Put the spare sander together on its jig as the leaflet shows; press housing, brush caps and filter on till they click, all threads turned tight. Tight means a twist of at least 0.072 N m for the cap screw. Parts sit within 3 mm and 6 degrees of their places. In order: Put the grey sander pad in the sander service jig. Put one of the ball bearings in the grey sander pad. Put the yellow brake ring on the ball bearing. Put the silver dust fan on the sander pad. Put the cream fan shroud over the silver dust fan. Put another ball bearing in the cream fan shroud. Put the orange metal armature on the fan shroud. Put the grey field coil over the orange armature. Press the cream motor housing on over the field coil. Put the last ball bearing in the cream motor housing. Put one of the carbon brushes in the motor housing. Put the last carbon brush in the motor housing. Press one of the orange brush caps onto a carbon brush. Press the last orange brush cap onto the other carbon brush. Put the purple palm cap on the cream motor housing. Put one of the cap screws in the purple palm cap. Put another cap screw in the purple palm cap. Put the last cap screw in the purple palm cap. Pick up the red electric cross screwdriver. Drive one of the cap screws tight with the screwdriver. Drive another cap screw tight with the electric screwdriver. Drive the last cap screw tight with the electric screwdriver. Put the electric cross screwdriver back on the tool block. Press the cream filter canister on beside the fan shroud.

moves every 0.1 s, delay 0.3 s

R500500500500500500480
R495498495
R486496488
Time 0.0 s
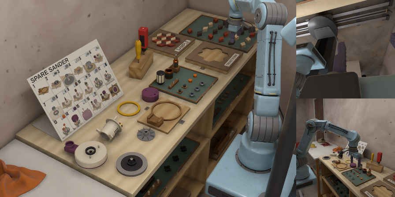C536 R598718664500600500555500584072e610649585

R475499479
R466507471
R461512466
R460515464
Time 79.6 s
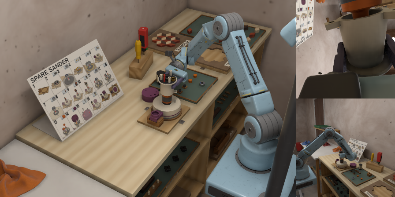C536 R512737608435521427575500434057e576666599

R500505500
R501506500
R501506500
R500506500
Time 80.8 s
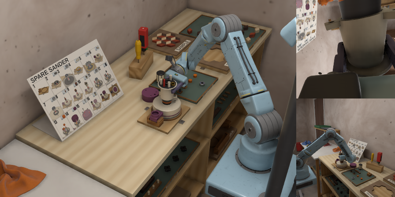C536 R512743608434521428573499432057e574669602

R500506500
R500505500
R500505500
R500505500
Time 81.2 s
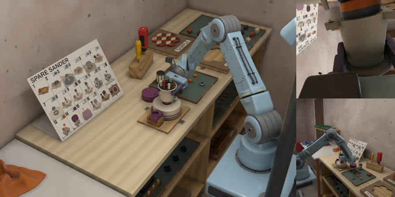C536 R512745608434521428573499432057e574670603

R500505500
R500505500
R501505500
R500505500
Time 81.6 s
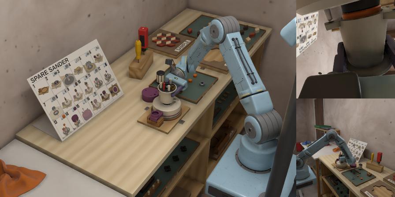C536 R512748608434521428573499432057e573672604

R500504499
hold
R500501500
hold
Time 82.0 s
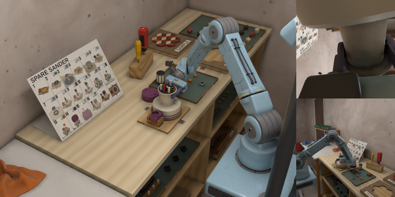C536 R512750608434521428573499432057e573673605

hold
R500502499
R500504499
R500506499
R500508499500500500500
R500509499
R500509499
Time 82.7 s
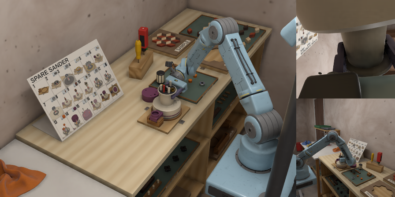C536 R512750608434520428573499432057e573674606

R500507499
R500505499
R500503499
R500501499
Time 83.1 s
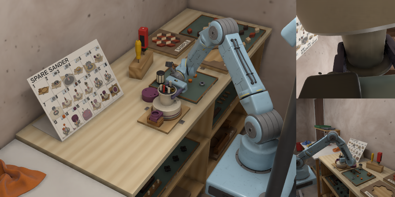C536 R512751608433520428573499432057e573674606

R500499499
hold
hold
R500500499501500500515
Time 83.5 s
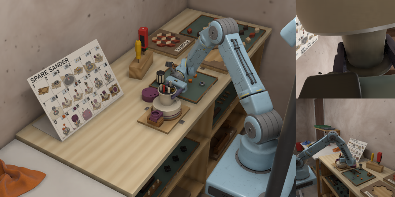C536 R512751608433520428573499432057e573674606

hold
hold
hold
hold
hold
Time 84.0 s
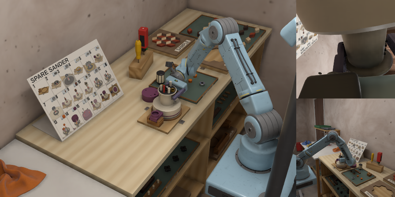C536 R512751608433520428573500432072e573673606

R499500501
R498500502
R501499507
R509497514
R519494522500500499500
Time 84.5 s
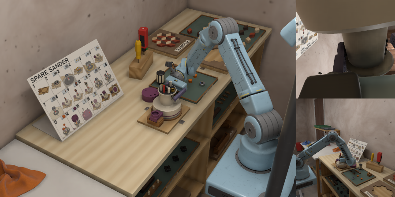C536 R511750608433521428573500432072e573674606

R528492530501500498500
R533494534507500494500
R535498534516498486500
R536503533523496480500
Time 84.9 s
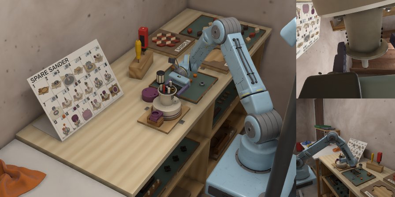C536 R519748617434522428573499432072e578674608

R536509532525496479500
R536517531525496479500
R534524529525496480500
R532527531526496480500
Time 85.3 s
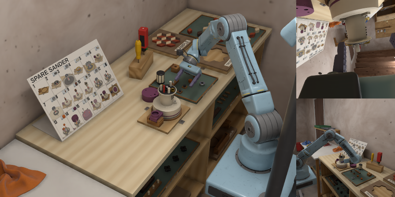C536 R535749632447557438576500435072e580668604

R532524534526496480500
R532520537527495480500
R531517539527495481500
R525516533524496484500
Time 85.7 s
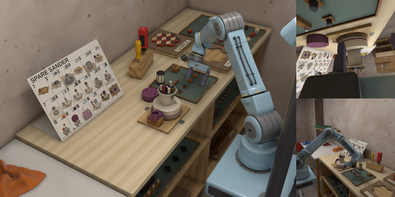C536 R550760645472589463580500440072e575666600

R517517522519497487500
R509514512512499492500
R503508504506500497500
R501503500502500499500
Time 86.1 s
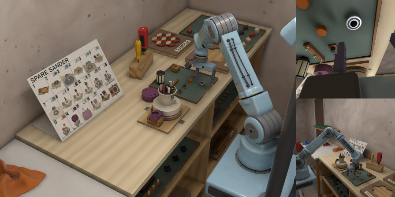C536 R561767659497600494583500445072e569666597

hold
R499500500
R500504501500500500470
R501512501
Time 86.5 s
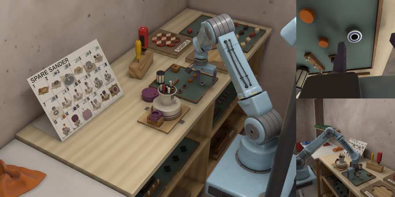C536 R562769660500600499584500445072e567667596

R502514501501500499500
R503508500
R502501499
hold
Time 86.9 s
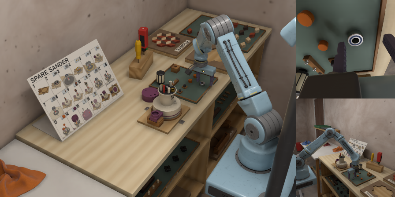C536 R562773660500600500584500445048e566669598

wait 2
R500501500500500500460
R500501500500500500460
R500500500500500500460
R500500500500500500466
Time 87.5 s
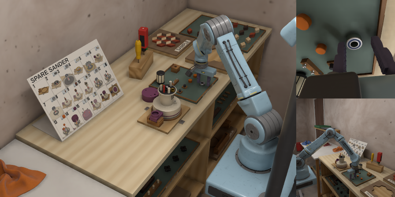C536 R563773660501600500584500445042e566669598

R500500500
hold
R500493499
R499482499
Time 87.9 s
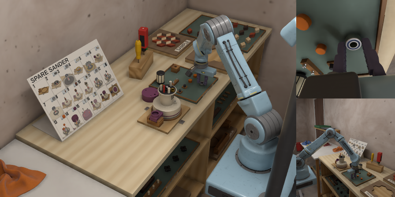C536 R563773660501600500584500445027e566669598

R496469495
R491459490
R485457483
R478460476
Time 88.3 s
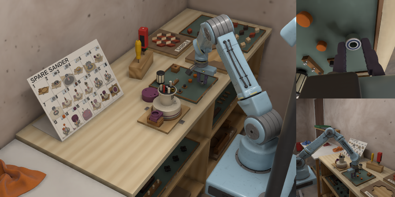C536 R562768660501600500584500445026e567665594

R473467470
R470473465
R469478463
R467481462
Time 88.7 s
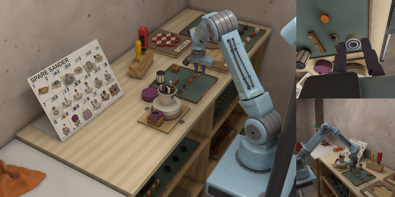C536 R555750651500600500584500445026e567655581

R467482463
R466481462
R466481462
R467482462
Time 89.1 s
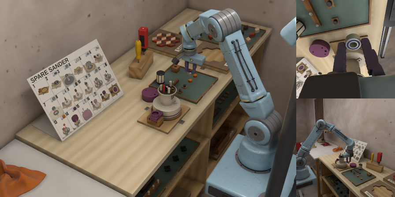C536 R541741635501600501584500445026e565649567

R466485462
R467490462
R472500468
R481511478
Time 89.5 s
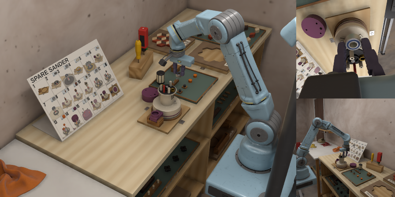C536 R526733619501600500584500445026e565645556

R490513489
R496507496
R500501500
hold
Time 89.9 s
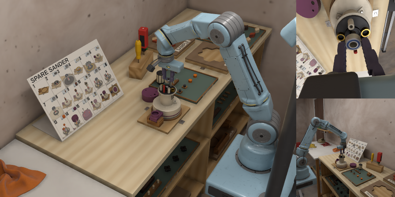C536 R515734607501600500584500445026e562646552

hold
R501500500
R502501500
R502503500
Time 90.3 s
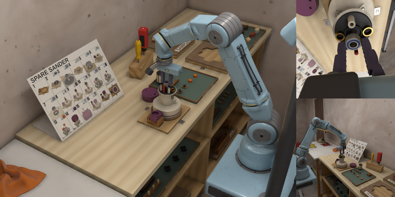C536 R515735606501600500584500445026e562646552

R501504500
R501505500
R500506500
R500506500
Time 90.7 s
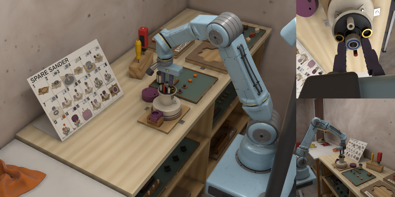C536 R516736606501600500584500445026e562646552

R500505500
R500505500
R500506500
R500505500
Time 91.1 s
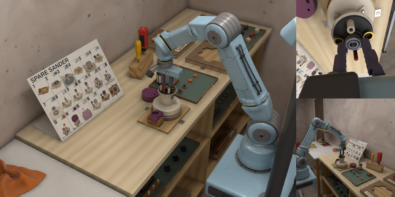C536 R516739606501600500584500445026e561646552

R500503500
R500502500
hold
hold
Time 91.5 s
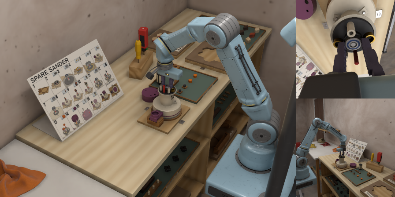C536 R516741606501600500584500445026e560647553

R500501500499500501510
R500501500500500501507
R500500500500500500500
hold
hold
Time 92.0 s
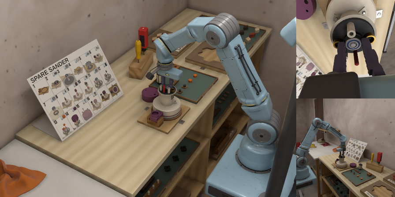C536 R516741607500600500583500445033e560647553

R500500500
R500494501500498500500
R500484503500495500500
R504481509500492500500
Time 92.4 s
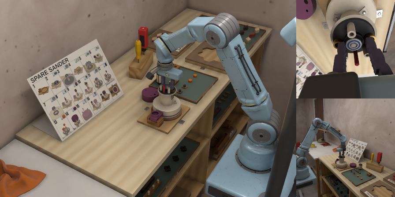C536 R516741606500600500584500445034e560647553

R509485518500490500500
R514497528500487500500
R518511535500483500500
R519523539500482500500
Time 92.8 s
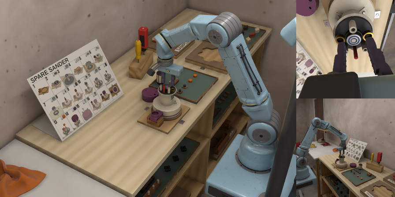C536 R517735609500600500588500453034e563646554

R519528539500482500500
R518530536500482500500
R517533534501481500500
R515536530501481500500
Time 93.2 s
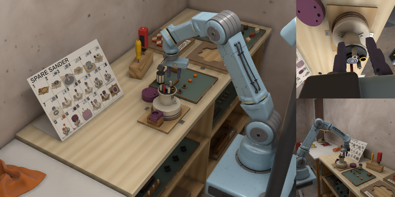C536 R525741625500600499597500476034e562650566

R513540526500482500500
R510538518500484500500
R505531509501488500500
R502520503501493500500
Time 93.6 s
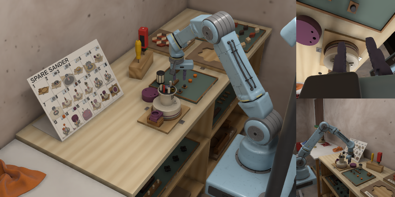C536 R532756638500600500600500504034e561658581

R500509501500497500500
R500502500
hold
hold
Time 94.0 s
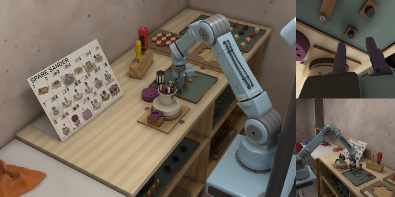C536 R534768642500600500598500520034e560663587

R501509500500500500492
R503516500
R503513501
R503504501
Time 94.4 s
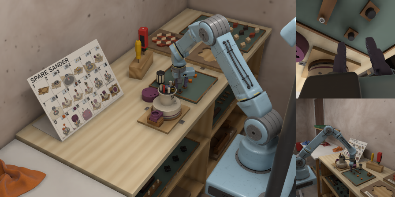C536 R534769642500600500598500520033e560663587

hold
hold
hold
R500500500500500500474
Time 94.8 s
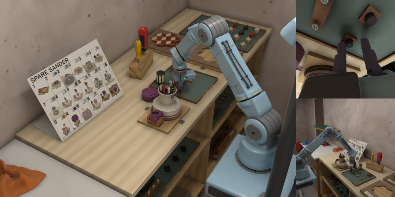C536 R535772643500600500598500520026e559665589

hold
hold
hold
hold
hold
